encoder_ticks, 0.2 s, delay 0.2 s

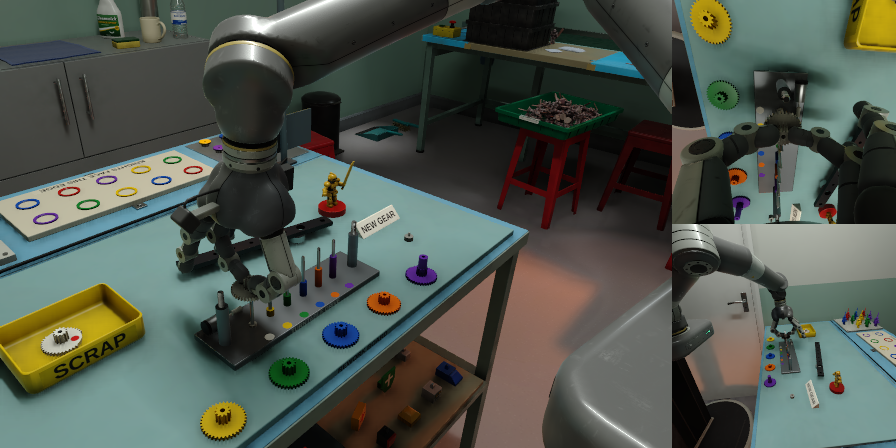R joints 32 62 77 113 -95 79 44, 538 204 90, 9 2 -100, 98 17 9, 8, tips 0 -17 157, 30 94 176, 0 14 159, -30 95 176. Torso joints 733. Base. Camera 34 471 493, 68 -55 -49, -62 -79 3
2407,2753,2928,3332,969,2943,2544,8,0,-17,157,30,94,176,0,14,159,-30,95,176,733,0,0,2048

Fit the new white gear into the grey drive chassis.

2391,2789,2890,3337,929,2914,2578,0,0,-13,155,30,94,176,0,7,156,-30,95,176,733,0,0,2048
